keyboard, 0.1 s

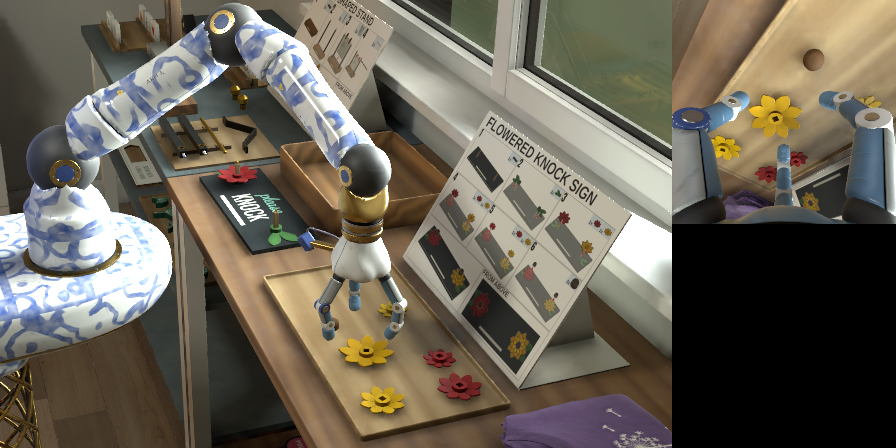R 48 877 1392, -1 100 0, 82 1 57, 88, tips 0 -52 147, 45 26 147, -45 26 146. Base. Camera 930, 1 46 89, 100 -2 0

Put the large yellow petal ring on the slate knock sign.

> d2 f2 s7
